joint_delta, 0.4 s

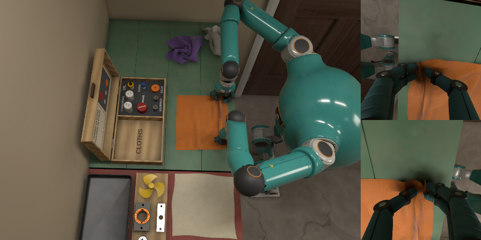R joints 123 68 -87 133 94 -77 -93, 383 -127 775, 0 0 -100, -100 -7 0, 15, tips 0 -16 143, 12 17 145, -12 14 144. L joints 141 60 -107 132 -81 63 100, 369 92 776, -2 0 -100, 100 8 -2, 14, tips 0 16 143, 12 -15 145, -12 -15 145. Torso joints 311. Base. Camera 614 646 2126, -3 -44 -90, -100 -2 4

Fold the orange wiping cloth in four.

R497498498498498501500521t500490503i500507502m500513503 L497500498499498499498523t500511503i500490502m500490502 B500500500
